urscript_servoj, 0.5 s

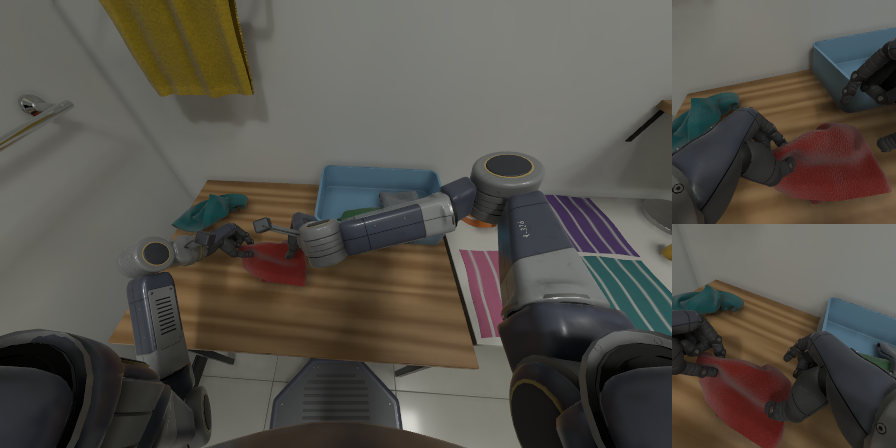R joints 7 86 -104 104 36 -67 123, 432 120 119, 2 42 -90, 100 -2 2, 43, tips 14 7 124, 15 87 126, 7 43 74, -10 40 66, -22 39 59. L joints 85 14 -61 114 48 -85 2, 431 237 82, 3 -50 -87, -100 -3 -2, 1, tips 15 -35 123, 16 -58 125, 6 -45 63, -10 -43 56, -22 -42 51. Torso joints 500. Base. Head 0 52. Camera 108 1 614, 61 0 -79, 0 -100 0
servoj([0.1251, 1.4974, -1.8229, 1.8202, 0.6332, -1.1746, 2.1425]) # right
rq_move(140) # right
set_thumb([0.014, 0.007, 0.124]) # right
set_index([0.015, 0.087, 0.126]) # right
set_middle([0.007, 0.043, 0.074]) # right
set_ring([-0.010, 0.040, 0.066]) # right
set_little([-0.022, 0.039, 0.059]) # right
servoj([1.4829, 0.2476, -1.0591, 1.9819, 0.8323, -1.4903, 0.0332]) # left
rq_move(251) # left
set_thumb([0.015, -0.035, 0.123]) # left
set_index([0.016, -0.058, 0.125]) # left
set_middle([0.006, -0.045, 0.063]) # left
set_ring([-0.010, -0.043, 0.056]) # left
set_little([-0.022, -0.042, 0.051]) # left
set_torso([0.500])
set_base([0.000, 0.000, 0.0000])
set_head([0.0003, 0.9083])

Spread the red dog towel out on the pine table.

servoj([0.1713, 1.5546, -1.8144, 1.8681, 0.6909, -1.1803, 2.1202]) # right
rq_move(131) # right
set_thumb([0.014, 0.004, 0.124]) # right
set_index([0.015, 0.089, 0.126]) # right
set_little([-0.021, 0.039, 0.059]) # right
servoj([1.4779, 0.2564, -1.0568, 1.9864, 0.8366, -1.4929, 0.0442]) # left
rq_move(255) # left
set_thumb([0.016, -0.044, 0.121]) # left
set_index([0.018, -0.048, 0.121]) # left
set_ring([-0.010, -0.044, 0.055]) # left
set_little([-0.021, -0.041, 0.052]) # left
set_torso([0.498])
set_base([0.000, 0.000, -0.0005])
